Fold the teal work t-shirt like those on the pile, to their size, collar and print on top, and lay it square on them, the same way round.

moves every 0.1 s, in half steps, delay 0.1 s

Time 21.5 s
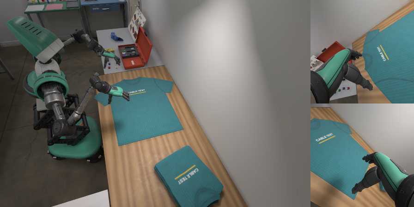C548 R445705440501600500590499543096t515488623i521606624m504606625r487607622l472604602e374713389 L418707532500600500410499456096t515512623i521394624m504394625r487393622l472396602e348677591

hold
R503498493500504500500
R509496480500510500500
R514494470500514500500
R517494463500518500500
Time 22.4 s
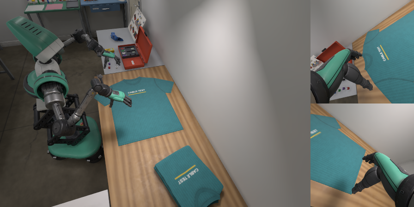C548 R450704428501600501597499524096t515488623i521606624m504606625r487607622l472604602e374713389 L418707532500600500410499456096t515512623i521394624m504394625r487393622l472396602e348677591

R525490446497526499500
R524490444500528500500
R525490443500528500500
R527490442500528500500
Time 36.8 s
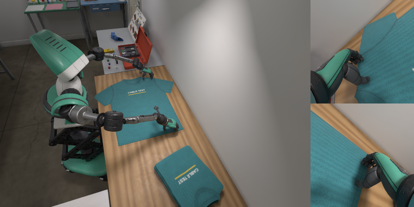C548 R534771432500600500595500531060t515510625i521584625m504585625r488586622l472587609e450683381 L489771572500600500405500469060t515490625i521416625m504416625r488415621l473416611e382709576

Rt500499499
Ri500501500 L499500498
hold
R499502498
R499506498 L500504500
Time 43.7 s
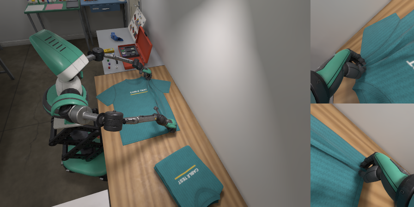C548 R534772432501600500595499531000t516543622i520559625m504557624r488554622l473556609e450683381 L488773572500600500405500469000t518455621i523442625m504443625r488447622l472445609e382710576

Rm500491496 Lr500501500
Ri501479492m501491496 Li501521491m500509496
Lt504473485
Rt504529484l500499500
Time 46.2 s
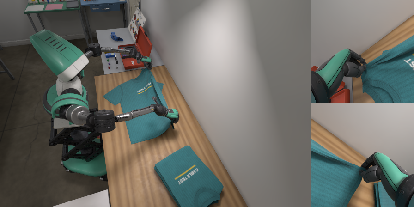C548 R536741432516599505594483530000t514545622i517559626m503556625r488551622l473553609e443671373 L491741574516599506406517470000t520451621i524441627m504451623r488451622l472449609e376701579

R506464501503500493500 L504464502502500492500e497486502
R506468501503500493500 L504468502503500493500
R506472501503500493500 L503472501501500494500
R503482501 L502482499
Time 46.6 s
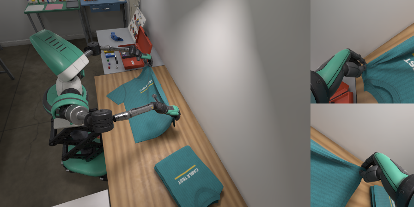C548 R538734433521597507593478529000t514545622i517559626m503556625r488551622l473553609e441669371 L492733574521597507407522470000t520451621i525441627m504451623r488451622l472449610e376699580

L500492500501500497500
hold
hold
hold
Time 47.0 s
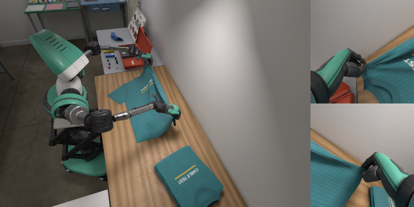C548 R538732433522597507593477529000t514545622i517559626m503556625r488551622l473553609e440669371 L493732574523597507408524470000t520451621i525441627m504451623r488451622l472449609e375698580

L500498500
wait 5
R503488501501500497500 L501488502501500497500
R504476502503500493500 L504478502502500496500
R504468502502500492500 L506470501503500493500
R506468501502500492500 L506468501503500491500
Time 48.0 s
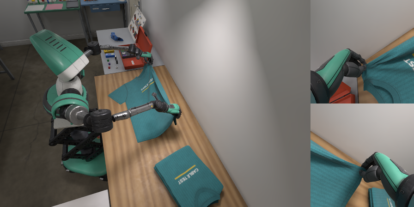C548 R539729433525596508592474529000t514545621i517559626m503556625r488551622l473553609e440668371 L494729574525597508408526470000t520451621i525441627m504451623r488451622l472449609e375698580

R507466503503500491500 L507464503503500491500
R507464503502500489500 L507462503503500491500
R508460502502500489500 L508460502502500489500
R508458502504500488500 L508458502504500488500
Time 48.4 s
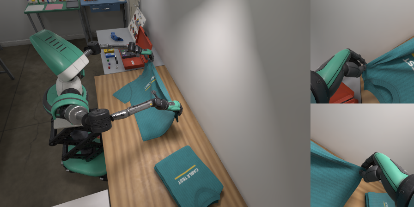C548 R541721434532594510590467529000t514545621i517559626m503556625r488551622l473553609e439667370 L495721575532594511410533471000t520451621i525441627m504451623r488451622l472449609e375697580

R509456503504500488500 L509456503504500488500
R509456503504500488500 L509454503504500488500
R511452502504500488500 L509452503504500488500e502486499
R511450502506500487500 L511452502506500487500e502486499
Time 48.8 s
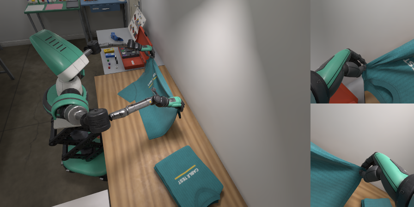C548 R543712435540591513586458528000t514545621i516559626m503556625r488551622l473553609e437665369 L498711576540591513414542472000t520451621i525441627m504451623r488451622l472449609e375696580

R512448504505500485500 L512450504505500485500e502490499
R512450504505500485500 L512450504505500485500
R513448506505500485500 L512446504505500485500
R512448504505500485500 L512448504505500485500
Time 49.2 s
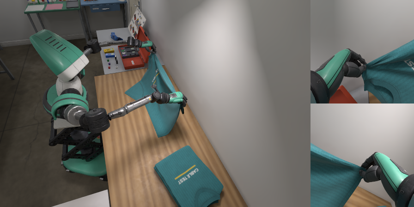C548 R546701436550585516581448526000t514545621i516559626m503556625r488551622l473553609e436664368 L501700577549586516419552474000t520451621i525441627m504451623r488451622l472449609e376693579

R514446503505500485500i503477490 L513446506505500485500
R515446505505500485500 L515446505505500485500
R515444505505500485500 L515444505505500485500
R515444505505500485500t503528484r500499500 L515446505506500484500
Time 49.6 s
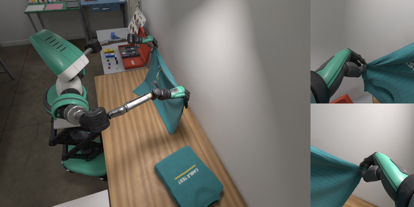C548 R550689437559579519575439525000t517546621i524558626m503555625r488551622l473553609e436664369 L505689578558579519425561476000t520451621i525441627m504451623r488451622l472449609e378692579

R515444505506500484500l500499500 L512446504506500484500
R515446505505500482500 L512444504504500483500e508488495
R515446505505500482500 L513444506504500483500e508484495
R515444505505500485500 L515446505506500484500
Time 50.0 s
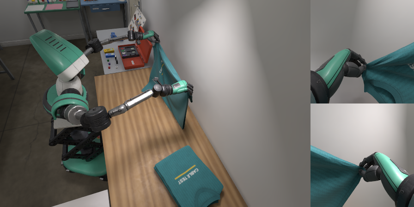C548 R553677438568571521567429522000t517547621i525558626m503555625r488550622l472552609e437664370 L508677579567571521432570478000t520451621i525441627m504451623r488451622l472449609e380690577

R515448505505500485500 L515448505506500484500
R515446505506500484500 L515446505505500485500
R517450504505500485500 L515450505505500485500
R517448504505500485500 L516452506505500485500
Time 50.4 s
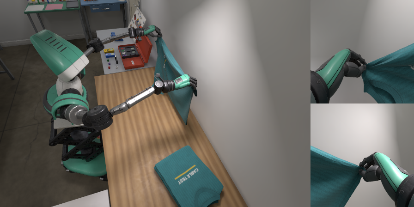C548 R557665439575562524559421519000t517547621i525558626m503555625r488550622l472552609e439664372 L512665580574562524440578481000t520451621i525441627m504451623r488451622l472449609e383688576

R516452506505502485500 L516452506505500485500
R516454506505502485500 L516452506505500485500
R518456505506500487500 L518456505506500487500
R519458504506500487500 L519458507506500487500
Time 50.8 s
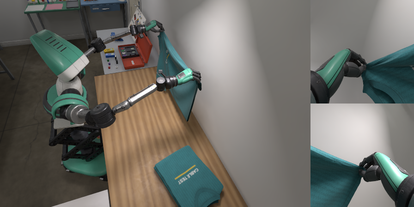C548 R561655440581553525550415516000t517547621i525558626m503555625r488550622l472552609e441665376 L516655581581553526449585484000t520451621i525441627m504451623r488451622l472449609e387687573

R519460507504500488500 L518460505504500488500
R519462507502500489500 L519464507502500489500
R519464507502500489500 L519466507502498489500
R519466504503500491500 L519468507503498491500
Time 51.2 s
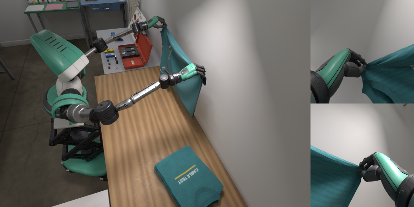C548 R565647442584546527544411514000t517547621i525558626m503555625r488550622l472552609e444666381 L520647582584547527455588486000t520451621i525441627m504451623r488451622l472449609e392685569

R519470504503500491500 L518470505503500491500
R516470506503500491500 L518472505502500492500
R516474506502500492500 L516476506503500493500
R514478503503500493500e515514526 L513478506503500493500
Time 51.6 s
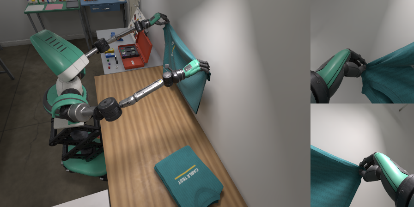C548 R570640443588539528537408512000t517547621i525558626m503555625r488550622l472552609e447667388 L525640584587540528462592488000t520451621i525441627m504451623r488451622l472449609e397682564

R508488502e510514515 L507486503
R502494499
hold
hold
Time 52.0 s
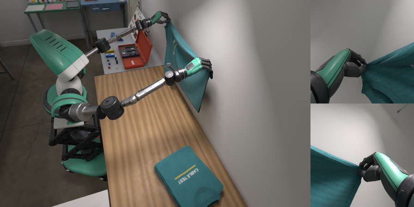C548 R572638444588537528536407511000t517547621i525558626m503555625r488550622l472552609e449669391 L526638584588538528464593489000t520451621i525441627m504451623r488451622l472449609e400680562

hold
hold
hold
hold
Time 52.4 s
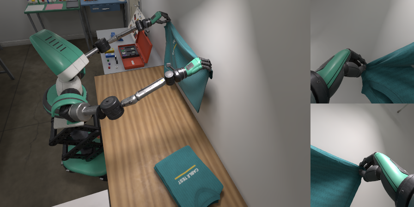C548 R572638444588537528536407511000t517547621i525558626m503555625r488550622l472552609e449669391 L526638585588538528464593489000t520451621i525441627m504451623r488451622l472449609e400680562

hold
hold
hold
hold
hold
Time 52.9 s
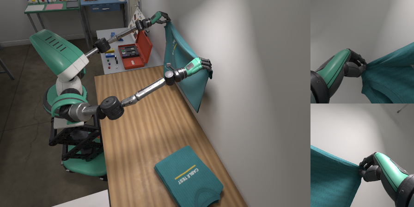C548 R572638444588537528536407511000t517547621i525558626m503555625r488550622l472552609e449669391 L526638585588538528464593489000t520451621i525441627m504451623r488451622l472449609e400680562

hold
hold
hold
hold
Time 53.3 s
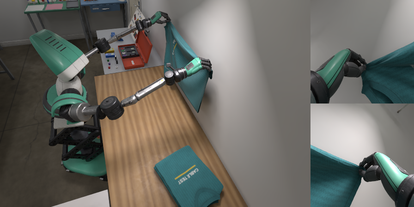C548 R571638444588537528536407511000t517547621i525558626m503555625r488550622l472552609e449669391 L526638585588538529464593489000t520451621i525441627m504451623r488451622l472449609e400680562

hold
R492508498499500503500 L492508498499500503500
R485518495498500504500 L485518495499500506500
R481524493497500507500 L480522494497500507500
R478524492498500508500 L480524494497500507500
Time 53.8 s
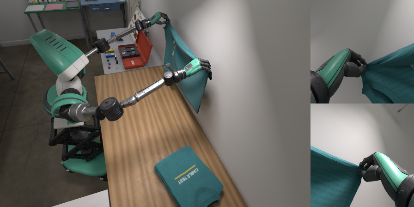C548 R570640443588539528537408512000t517547621i525558626m503555625r488550622l472552609e448669388 L525640584587540528462592488000t520451621i525441627m504451623r488451622l472449609e398682564

R477526493497500509500 L477526493497500507500e471506526
R476532492497500509500 L476530492497500509500e473504524
R473532491497500509500 L473532491497500509500
R472532490498500511500 L472532490497500509500
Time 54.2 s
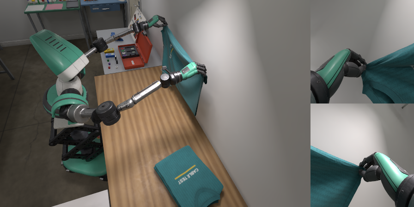C548 R565646442585545527543411514000t517547621i525558626m503555625r488550622l472552609e445668381 L520646583585545528457589486000t520451621i525441627m504451623r488451622l472449609e392684569

R470532491497500509500 L470532491497500509500
R467536490497500509500 L467534490497500509500
R466538488497500509500 L465536489497500509500
R464536488498500508500 L465538489497500509500
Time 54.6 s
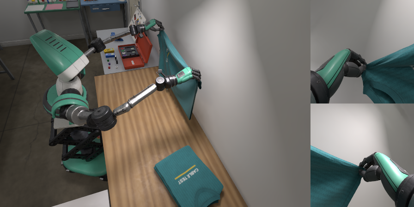C548 R559654440582551526549414516000t517547621i525558626m503555625r488550622l472552609e442668373 L514654581581551527451586484000t520451621i525441627m504451623r488451622l472449609e386687574

R464538488498500508500 L465538489498502508500
R464540488497500509500 L464538488498502508500
R462540489497500509500 L461540487497500509500
R461540487497498509500 L461540487497500509500
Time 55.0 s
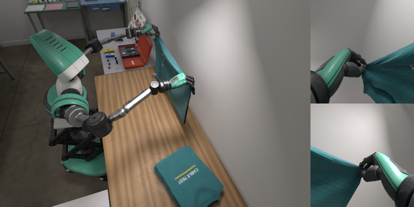C548 R551663437579557524554418517000t517547621i525558626m503555625r488550622l472552609e438670365 L506663578578557525446582483000t520451621i525441627m504451623r488451622l472449609e378691578

R461540487497498509500 L461540487497500509500e459502514
R460538485497500509500 L461538487497500509500e463500512
R458540486497500509500 L458538486497500509500
R458540486498500511500 L458542486497500509500
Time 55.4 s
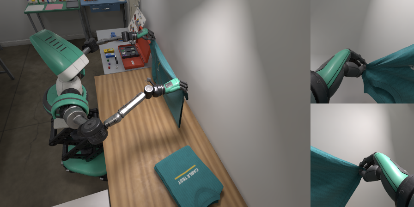C548 R543672435575562523559422519000t517547621i525558626m503555625r488550622l472552609e433673358 L498672576574562524441578481000t520451621i525441627m504451623r488451622l472449609e370692581

R459538488498500511500 L458538486497500509500
R460540485497500509500 L460538485497500509500
R458538486497500509500 L458536486497500509500
R458536486497500509500 L458536486498500511500
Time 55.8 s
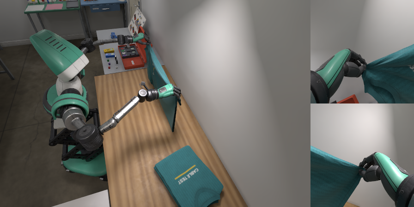C548 R534681432570568522565427521000t517547621i525558626m503555625r488550622l472552609e428677352 L488681573570568522436574479000t520451621i525441627m504451623r488451622l472449609e362694583

R459534488498500508500 L461534487498500511500
R461534487498500508500 L461534487498500508500
R463534486497500509500 L461534487498500508500
R461530487497500509500 L461532487497500509500
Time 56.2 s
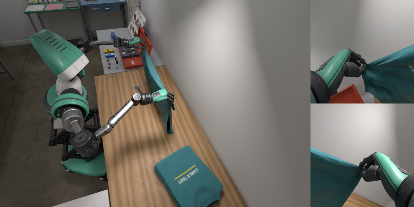C548 R525690429566572521569431522000t517547621i525558626m503555625r488550622l472552609e423682347 L479689570565573521431569478000t520450621i525441627m504451623r488451622l472449609e354696584

R462528489497500507500 L464528488495500508500
R464528488497500507500 L465526489497500507500
R466526488497498507500 L466526488498502508500
R467524490498498508500 L469524489498502508500
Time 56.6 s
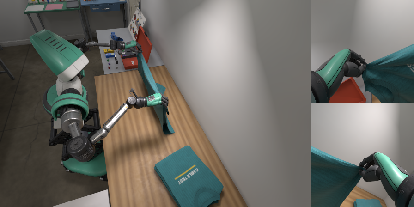C548 R516696426562576519573435523000t517547621i525558626m503555625r488550622l472552609e419687343 L471696567561577520427564476000t520450621i525441627m504451623r488451622l472449609e347696585

R470522491498500508500 L470520491499500506500
R473518491 L470520491499500506500
R475516490498500504500 L473518491499500506500
R478514492499500506500 L478514492498500504500
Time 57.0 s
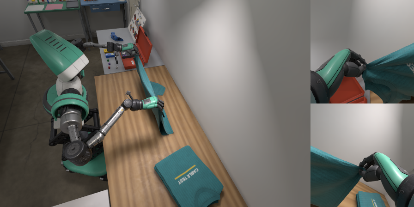C548 R510701424558579518576439524000t517547621i525558626m503555625r488550622l472552609e415692340 L465701565558579519424561476000t520450621i525441627m504451623r488451622l472449609e341696584

R486510497 L488508496
L496504500499500503500
R500500500 L500500500
hold
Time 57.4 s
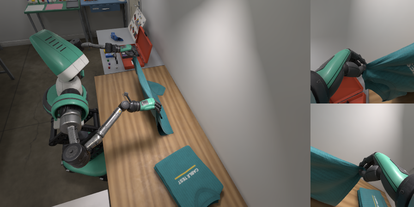C548 R507704423556581518577441525000t517547621i525558626m503555625r488550622l472552609e413695339 L461704564556581518423559475000t520450621i525441627m504451623r488451622l472449609e338696584

L500498500
hold
hold
R499496498 L498498501
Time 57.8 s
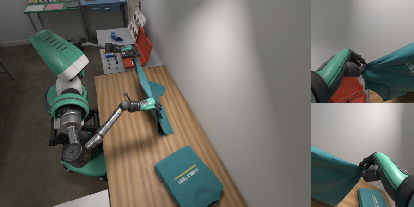C548 R507704423556581518577441525000t517547621i525558626m503555625r488550622l472552609e413695339 L462704564556581518423559475000t520450621i525441627m504451623r488451622l472449609e339696584

hold
hold
L500498500
hold
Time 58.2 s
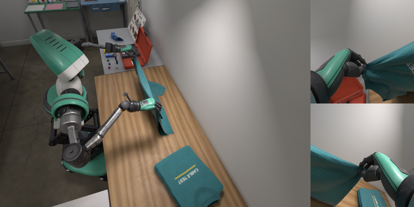C548 R507703423556581518577441525000t517547621i525558626m503555625r488550622l472552609e413695339 L461704564556581518423558475000t520450621i525441627m504451623r488451622l472449609e338696584

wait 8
R500500500
R503500501 L503498501 B499500500
R506500501 L506498501 B498500500
R506498501 L506500501 B496500500
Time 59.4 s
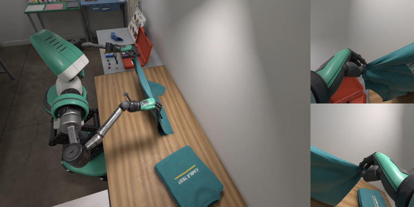C548 R507704423556581518577441525000t517547621i525558626m503555625r488550622l472552609e413695339 L462704564556581518423558475000t520450621i525441627m504451623r488451622l472449609e339696584

R507498503 L507500503 B495500500
R509498503 L508498505 B494500500
R512498504 L510498505 B493500500
R514500503 L515498505 B492500500
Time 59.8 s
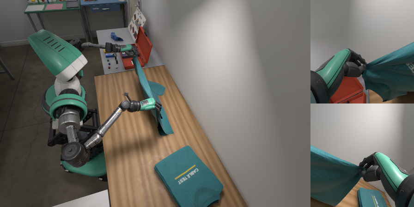C548 R507703423556581518577441525000t517547621i525558626m503555625r488550622l472552609e412693339 L462704564556581518423558475000t520450621i525441627m504451623r488451622l472449609e338696583

R515498505 L517498504 B492500500
R518498505 L518498505 B491500500
R520498506 L519500507 B490500500
R520498506 L519500507 B489500500
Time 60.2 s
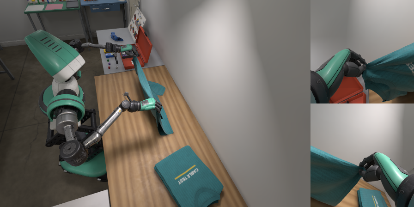C548 R507704423556581518577441525000t517547621i525558626m503555625r488550622l472552609e411690340 L462704564556581518423558476000t520450621i525441627m504451623r488451622l472449609e339697583

R520498506e516490511 L520498506 B488500500
R522500508 L524498508e520496501 B487500500
R524500508 L524498508 B486500500
R527496509 L525496510 B486500500
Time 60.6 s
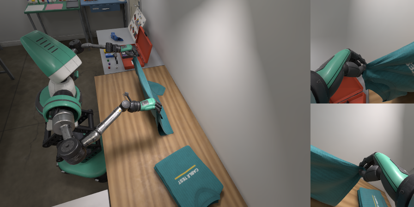C548 R507704423556581518577441525000t517547621i525558626m503555625r488550622l472552609e410687340 L462704564556581518423558475000t520450621i525441627m504451623r488451622l472449609e338697581

R527498509 L527500509 B485500500
R529498508 L528500510 B485500500
R530500509 L530500509 B484500500
R530498509 L530498509 B484500500
